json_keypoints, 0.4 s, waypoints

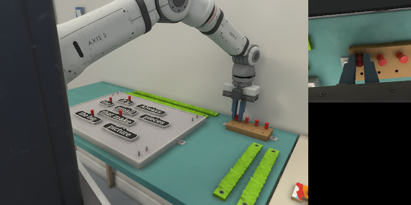R 36 -705 838, 0 0 -100, -97 -24 0, 12. Base. Camera -386 -16 1183, 75 -55 -36, -59 -81 0
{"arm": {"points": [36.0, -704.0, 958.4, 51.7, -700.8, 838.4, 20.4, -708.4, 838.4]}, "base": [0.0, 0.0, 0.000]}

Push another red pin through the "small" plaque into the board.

{"arm": {"points": [36.5, -704.2, 973.1, 46.2, -701.8, 853.1, 26.8, -706.6, 853.1]}, "base": [1.0, 0.0, 0.001]}
